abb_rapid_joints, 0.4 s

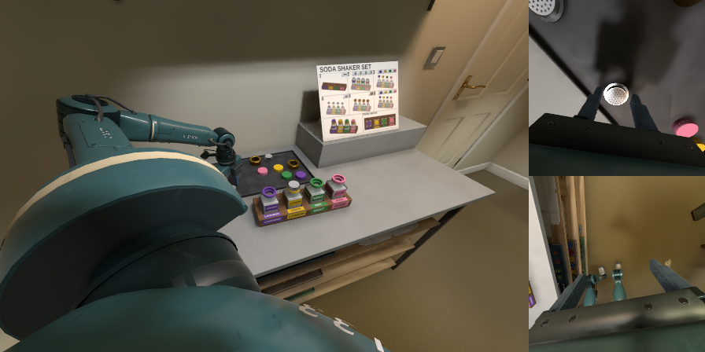R joints 114 39 -101 82 -72 97 -137, 516 -220 280, 0 0 -100, 0 -100 0, 110. L joints 65 103 -91 103 -90 64 -66, 275 555 29, 1 -1 -100, 91 41 0, 50. Torso joints 371. Base. Head 54 40. Camera 80 69 509, 45 62 -64, 81 -59 0
T_ROB_R: MoveAbsJ [113.7,38.5,-100.5,81.8,-72.4,97.1,-137.4], vmax, fine, tool0;
T_ROB_R: g_MoveTo 110.0;
T_ROB_L: MoveAbsJ [64.9,103.2,-90.7,103.0,-89.6,63.9,-66.3], vmax, fine, tool0;
T_ROB_L: g_MoveTo 49.9;
Set_torso [370.9];
Set_base [0.0,0.0,0.0];
Set_head [53.7,39.9];

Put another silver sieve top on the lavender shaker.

T_ROB_L: MoveAbsJ [64.8,103.2,-90.8,103.1,-89.8,63.4,-66.1], vmax, fine, tool0;
T_ROB_L: g_MoveTo 21.9;
Set_head [53.5,39.9];
